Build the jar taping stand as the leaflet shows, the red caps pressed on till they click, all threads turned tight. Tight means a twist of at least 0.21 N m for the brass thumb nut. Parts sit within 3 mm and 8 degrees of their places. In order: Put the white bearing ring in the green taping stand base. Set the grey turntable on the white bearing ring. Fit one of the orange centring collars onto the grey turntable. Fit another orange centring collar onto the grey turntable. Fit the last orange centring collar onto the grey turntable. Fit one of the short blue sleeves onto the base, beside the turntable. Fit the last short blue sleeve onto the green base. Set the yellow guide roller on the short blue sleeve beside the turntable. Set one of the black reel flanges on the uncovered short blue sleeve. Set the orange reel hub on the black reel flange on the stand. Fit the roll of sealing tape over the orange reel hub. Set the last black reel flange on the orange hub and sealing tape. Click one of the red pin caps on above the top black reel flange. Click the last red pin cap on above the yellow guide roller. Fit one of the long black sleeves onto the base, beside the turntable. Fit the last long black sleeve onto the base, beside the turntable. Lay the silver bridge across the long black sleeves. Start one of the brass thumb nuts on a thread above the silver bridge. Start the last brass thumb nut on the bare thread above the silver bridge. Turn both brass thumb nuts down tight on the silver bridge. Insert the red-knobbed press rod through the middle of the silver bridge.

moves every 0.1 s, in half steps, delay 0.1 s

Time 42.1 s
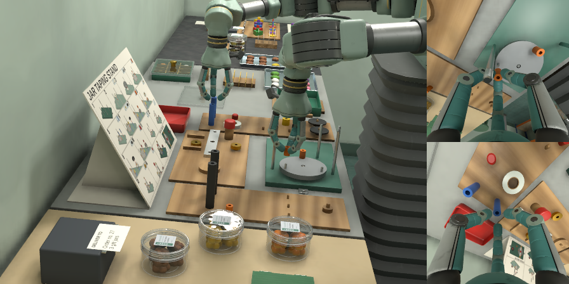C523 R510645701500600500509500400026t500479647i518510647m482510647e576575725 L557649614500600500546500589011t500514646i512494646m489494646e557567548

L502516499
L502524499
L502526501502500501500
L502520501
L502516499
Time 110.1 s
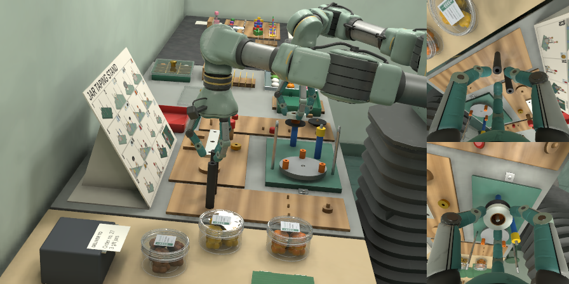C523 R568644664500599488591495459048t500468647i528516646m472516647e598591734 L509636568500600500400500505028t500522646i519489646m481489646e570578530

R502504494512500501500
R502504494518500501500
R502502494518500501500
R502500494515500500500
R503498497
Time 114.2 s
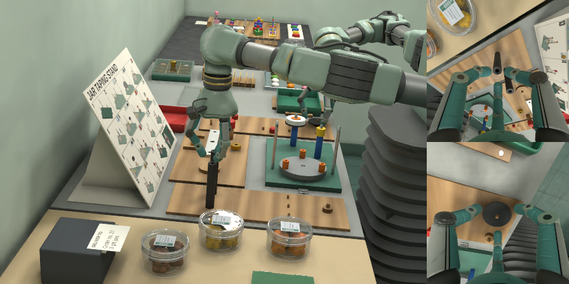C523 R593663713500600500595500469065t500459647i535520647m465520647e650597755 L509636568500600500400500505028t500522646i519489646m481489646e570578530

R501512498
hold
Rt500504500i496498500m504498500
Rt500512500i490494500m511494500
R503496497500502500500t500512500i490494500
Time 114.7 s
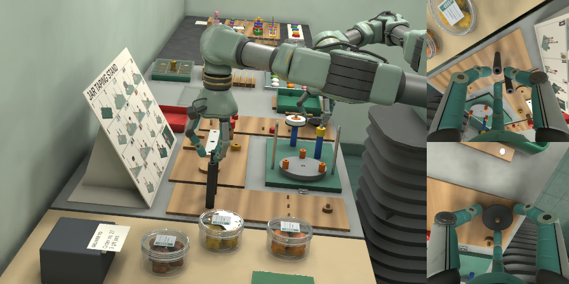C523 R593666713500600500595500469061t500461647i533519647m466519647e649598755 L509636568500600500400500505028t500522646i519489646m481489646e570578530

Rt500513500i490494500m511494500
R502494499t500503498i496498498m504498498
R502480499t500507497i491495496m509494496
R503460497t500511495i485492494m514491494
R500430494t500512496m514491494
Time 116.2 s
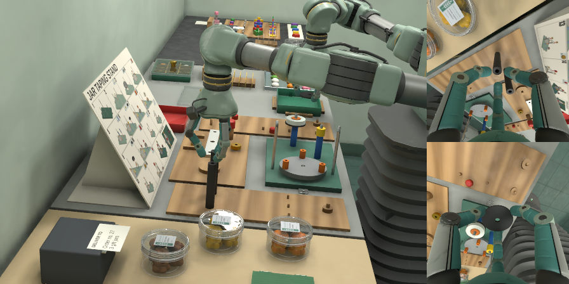C523 R578636683500600500596500472050t500468647i529517646m471517646e616585745 L509636567500600500400500505028t500522646i519489646m481489646e570578530

R451510398
R463510417500496500500
R473510439
R487506465
hold
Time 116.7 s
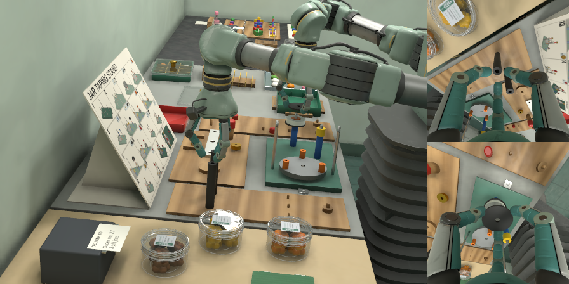C523 R569638664500600501597500475050t500468647i529517646m471517646e594584730 L509636567500600500400500505028t500522646i519489646m481489646e570578530

hold
hold
hold
R500504500
R499510502
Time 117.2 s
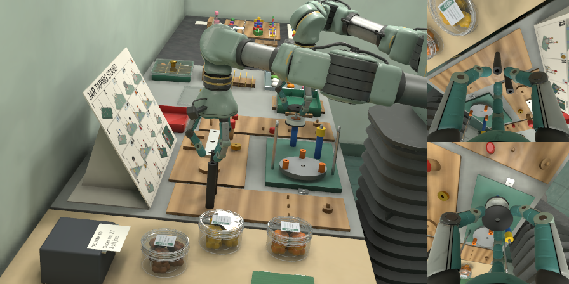C523 R568639664500600500597500475050t500468647i529517646m471517646e593585729 L509636567500600500400500505028t500522646i519489646m481489646e570578530

R499514502
R502512501499500502500
R502510499
R502510499
R502508499
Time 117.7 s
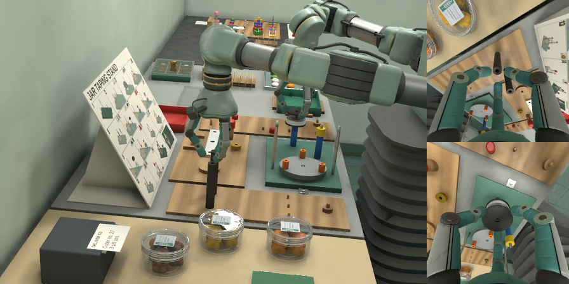C523 R568642664500600500597500475050t500468647i529517646m471517646e593587729 L509636567500600500400500505028t500522646i519489646m481489646e570578530

R502508499i485493495m514490495
R502504499
hold
hold
hold
R502504499
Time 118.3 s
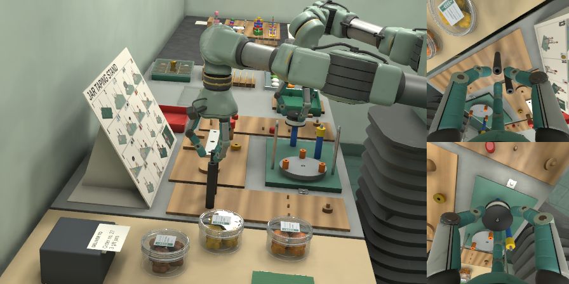C523 R568644664500600500597500475050t500468647i528517646m471516647e593588729 L509636567500600500400500505028t500522646i519489646m481489646e570578530

R502508499
R502512499
R501508498t500508497i490494496m511494496
R502504499500502500500t500503499i496498499m504498499
Rt500499500i501500500m499500500
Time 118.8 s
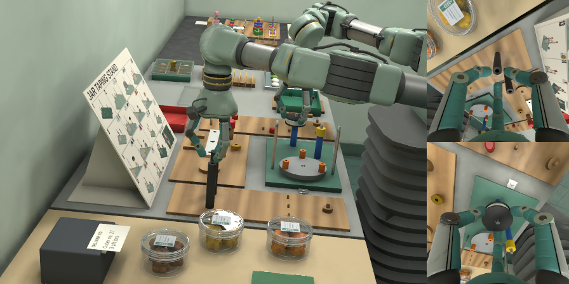C523 R568646664500600500597500475050t500467646i528517646m471517647e593589729 L509636567500600500400500505028t500522646i519489646m481489646e570578530

R502498499500502500500t500498500i502501500m498501500
R501496498t500497500i503502500m497501500
R500482500t500496500i503502500m497502500
R499464504500498500500t500494500i505503500m496503500
R489442516500494500500i504502500
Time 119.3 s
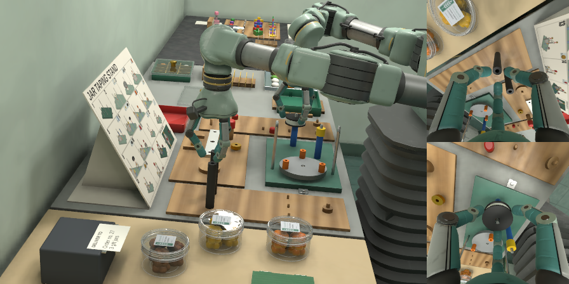C523 R568644664500600500597500474059t500463647i532519646m467518647e593589729 L509636567500600500400500505028t500522646i519489646m481489646e570578530

R478432533500486500500
R459444557500476500500
R443466578500468500500t500504500i497498500m504498500
R434496590500462500500t500512500i490494500m510494500
R430516595500460500500t500512500i490494500m511494500
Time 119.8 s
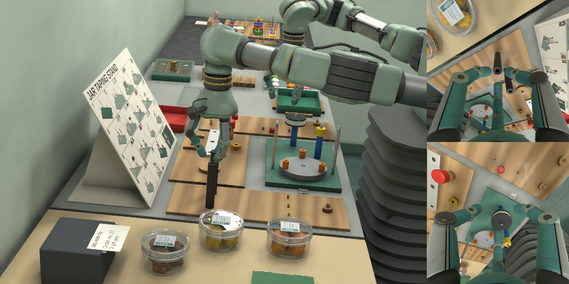C523 R560634675500600499599500489062t500461647i534520646m467519647e598582733 L509636567500600500400500505028t500522646i519489646m481489646e570578530

R431532593501460502500t500512500i490494500m511494500
R433542592501462502500t500502500i496497500m504498500
R435550588501462502500t500504499i495497499m505497498
R437554586502462501500t500503500i498499500m503498500
R438556585502462501500t500505500i496498500m503498500
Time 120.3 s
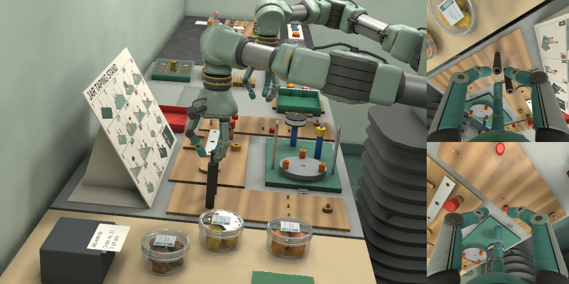C523 R544643696500600499598500519036t500474646i523513646m478513646e602584737 L509636568500600500400500505028t500522646i519489646m481489646e570578530

R439558581501464502500t500501500i499500500m500499500
R444558576501468502500t500505498i493496497m506496497
R450552569499470502500t500501500i498499500m501499500
R462542554499476502500t500503499i497498499m503498499
R473530538501482502500t500505498i494496497m507497497
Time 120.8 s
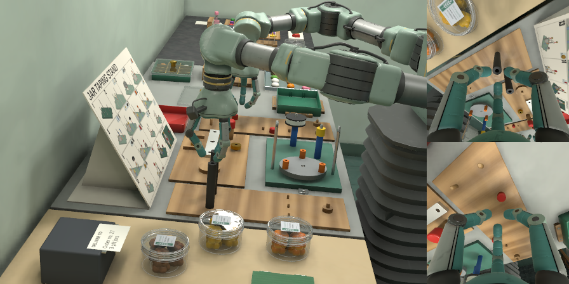C523 R531656713500600499590500543026t500479646i518511645m482510645e599590735 L509636568500600500400500505028t500522646i519489646m481489646e570578530

R485516519t500498501i502501501m498501501
R494504507502496501500t500501500i499499500m501500500
R500498500t500497502i504502503m495503503
hold
hold
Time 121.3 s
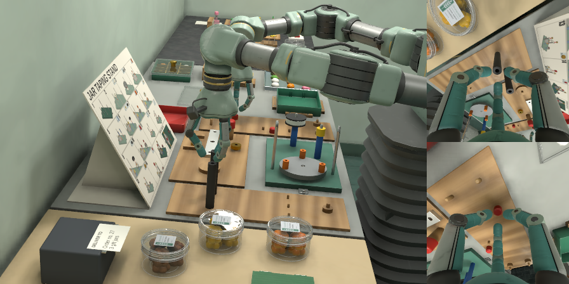C523 R528659717500600500587500548025t500479646i518510646m483510646e597592733 L509636568500600500400500505028t500522646i519489646m481489646e570578530

hold
R502496499
hold
R503494497
hold
hold
R502496499
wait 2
R502510499
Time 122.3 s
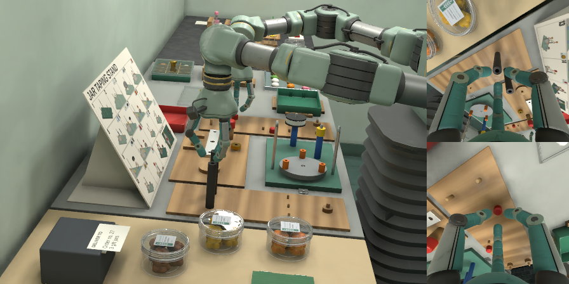C523 R528659717500600500588500548028t500478647i519511647m481511647e597591733 L509636568500600500400500505028t500522646i519489646m481489646e570578530

R502520499
R502528499
R503526497
R503520497
R503512497
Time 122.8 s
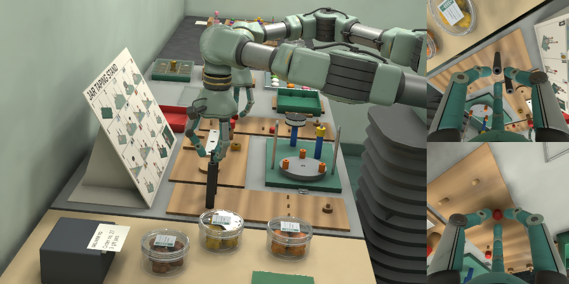C523 R528664717500600500588500548028t500478647i519511647m481511647e597594733 L509636568500600500400500505028t500522646i519489646m481489646e570578530

hold
R502500499t500504500i496498500m504498500
Rt500505500i495497500m505497500
R502498499500502500500t500505500
Rt500505500i495497500m505497500
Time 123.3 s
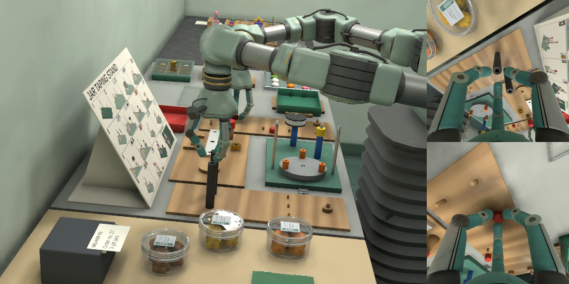C523 R528665717500600500588500548020t500482647i516509647m484509647e597595733 L509636568500600500400500505028t500522646i519489646m481489646e570578530

R505496497t500503500i497499500m505497500
R512488487500496500500t500502499i497498498m503498498
R521478475500490500500t500506497i491495495m507496496
R536466452500480500500t500510495i487492492m512493493
R551454433500472500500t500508496i490494495m510495495
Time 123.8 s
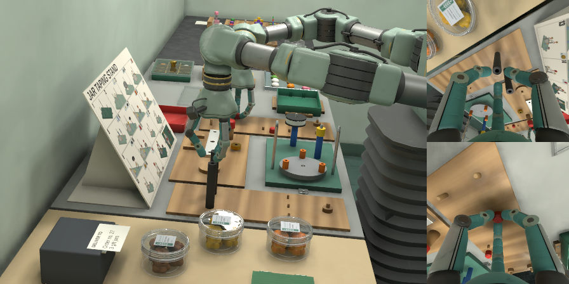C523 R530664715500600500586500551016t500484647i514508647m486508647e598594734 L509636568500600500400500505028t500522646i519489646m481489646e570578530

R562446417500464500500e512466508
R568442411500460500500
R571440407500458500500i489494494m510494494
R573440406500458500500t500509496i488493493m511493493
R573440406500458500500t500510495i486493492m512492492
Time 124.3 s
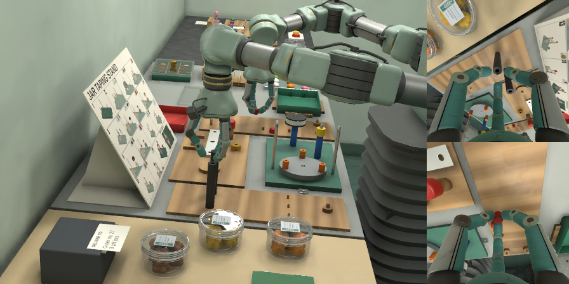C523 R544652696499600500568500573015t500485646i514507647m487508646e602587737 L509636567500600500400500505028t500522646i519489646m481489646e570578530

R571440405501458498500m513492492
R572440404501458498500m513492493
R571440405499458498500i487492493
R568444411498460499500
R564448418498464499500
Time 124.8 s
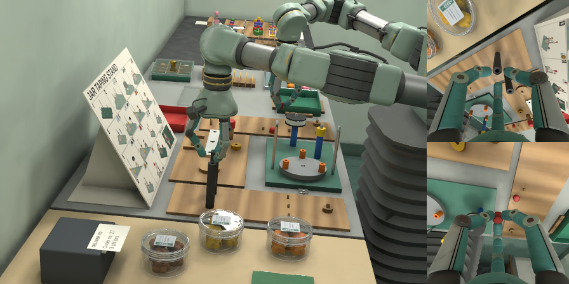C523 R559640676500600500542500591015t500485646i513507646m486508646e600580734 L509636567500600500400500505028t500522646i519489646m481489646e570578530

R551458433500472500500
R538468450501480498500t500507497i491495496m509495496
R522482473501488498500
Rm510495495
Ri490494495
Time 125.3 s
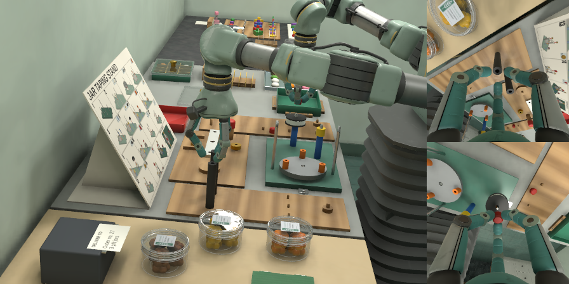C523 R568632664500600500525500597015t500485646i514508647m486508646e596574728 L509636567500600500400500505028t500522646i519489646m481489646e570578530

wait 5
R501498498
hold
hold
hold
R502512499
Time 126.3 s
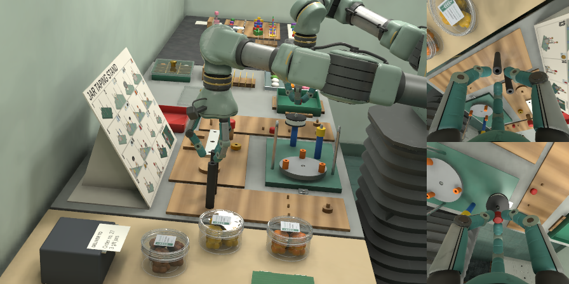C523 R568633664500600500524500597015t500485646i514508647m487508646e595574728 L509636567500600500400500505028t500522646i519489646m481489646e570578530

R501526498
R501534498
R501530498
R502522499
R502514499499500502500
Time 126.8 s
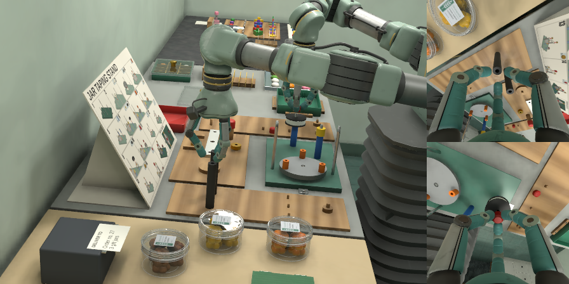C523 R568638664500600500524500597015t500485646i514508647m487508646e594577728 L509636567500600500400500505028t500522646i519489646m481489646e570578530

R502508499
R502506499
hold
Ri490495495m509494495
hold
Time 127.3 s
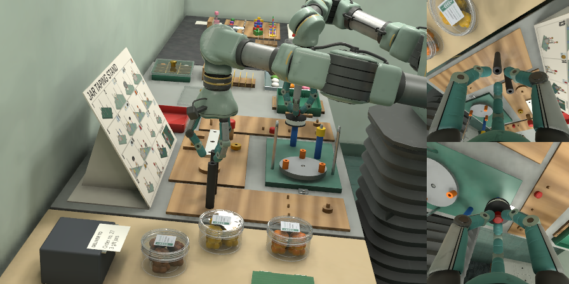C523 R568641664500600500525500597015t500485646i514508647m487508646e594579729 L509636567500600500400500505028t500522646i519489646m481489646e570578530

hold
Rt500512494i484491490m515490491
Rt500518490i476486484m523486484
R502500499t500519489i476486483m524486483
R502506499
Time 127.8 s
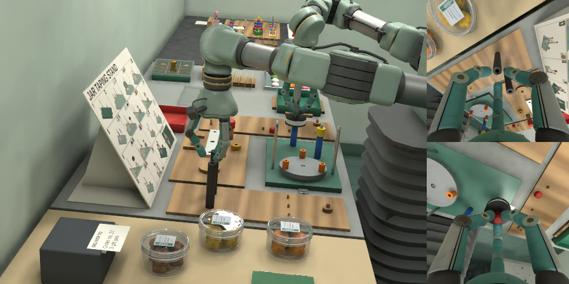C523 R568641664500600500524500597014t500485646i513507646m486507646e594579729 L509636567500600500400500505028t500522646i519489646m481489646e570578530

R502510499
R502512499
R502514499
R502518499t500521489i473485481m527484481
R502522501t500523486i471483477m530482477
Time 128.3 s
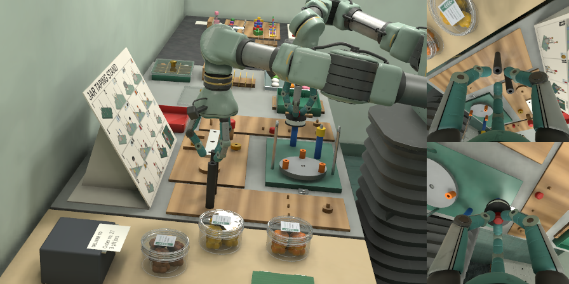C523 R568642663499600500524500597013t500486645i513507646m487508646e594580729 L510636567500600500400500505028t500522646i519489646m481489646e570578530

R502526501t500525484i468481474m532481474
R502528501
hold
hold
R502508501
R502496501t500519489i475485482m525485482
